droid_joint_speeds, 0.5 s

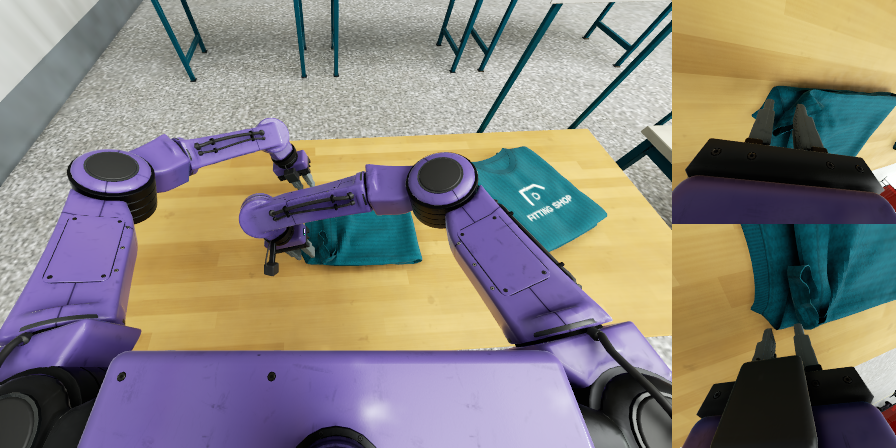R joints 89 -12 67 77 -55 -104 118, 388 84 862, 2 -32 -95, 6 -94 32, 29. L joints 90 21 63 61 -42 -64 -130, 616 93 863, 2 -32 -95, 6 -95 32, 29. Torso joints 789. Base. Head 0 60. Camera 117 0 1488, 50 0 -87, 0 -100 0

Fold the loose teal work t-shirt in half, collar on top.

[0.01, 0.03, 0.01, 0.04, -0.02, 0.03, -0.01, 0.69, 0.02, 0.00, -0.02, 0.01, -0.01, -0.01, 0.03, 0.69, 0.000, 0.000, 0.000, 0.000, 0.00, 0.00]
